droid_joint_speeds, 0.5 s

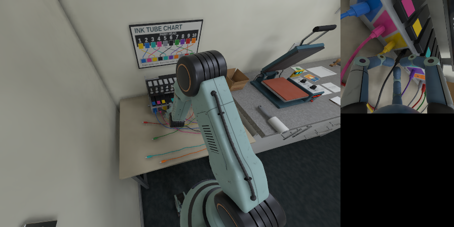R joints -10 43 122 18 -44 56, 580 53 894, 80 -7 -60, 22 -89 39, 14, tips 0 -16 132, 13 7 132, -13 7 132. Torso joints 310. Base. Head -14 52. Camera 43 191 1556, 60 -15 -78, -25 -97 0

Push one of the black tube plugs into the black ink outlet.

[-0.01, -0.17, 0.16, 0.05, 0.00, -0.01, 0.80, 0.000, -0.015, 0.000, 0.011, 0.006, 0.000, -0.009, 0.007, 0.000, 0.000, 0.000, 0.000, 0.000, 0.00, 0.00]
